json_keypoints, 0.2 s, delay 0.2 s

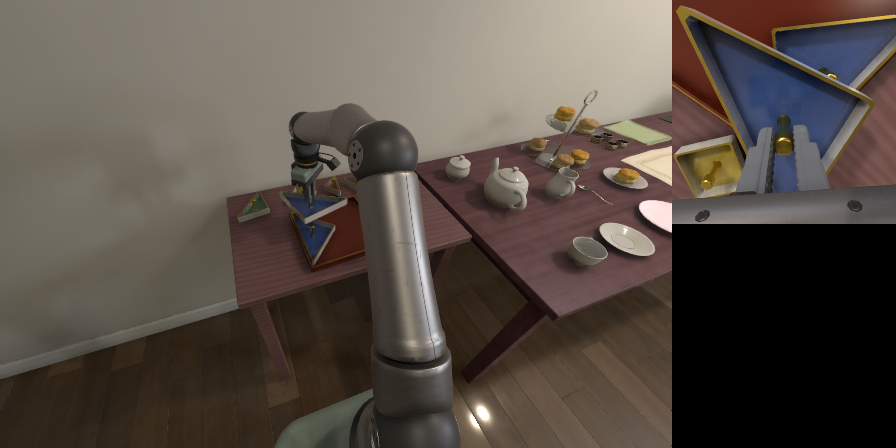R 666 -19 129, 0 0 -100, -73 68 0, 15. Camera 10 123 669, 67 -23 -70, -33 -94 0
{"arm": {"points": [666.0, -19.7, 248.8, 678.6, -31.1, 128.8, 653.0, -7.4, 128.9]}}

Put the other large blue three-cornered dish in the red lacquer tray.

{"arm": {"points": [679.9, -53.9, 249.5, 689.4, -57.9, 129.5, 671.3, -49.3, 129.5]}}
